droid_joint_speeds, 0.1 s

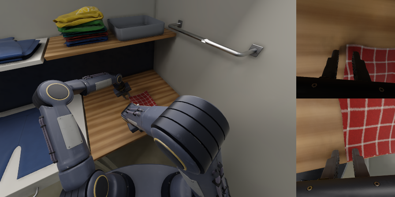R joints -74 46 -33 108 -9 46 23, 358 30 791, 19 -19 -96, 44 -86 26, 23. L joints 11 48 25 76 -38 52 51, 623 164 791, 24 -17 -96, 43 -86 26, 23. Torso joints 370. Base. Head 0 47. Camera 52 1 1383, 68 0 -73, 0 -100 0

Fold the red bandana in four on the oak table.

[0.00, -0.14, 0.08, -0.11, 0.09, 0.19, -0.03, 0.79, 0.00, -0.13, -0.01, -0.03, 0.04, 0.23, -0.07, 0.78, 0.000, 0.000, 0.000, 0.00, 0.00, 0.00]
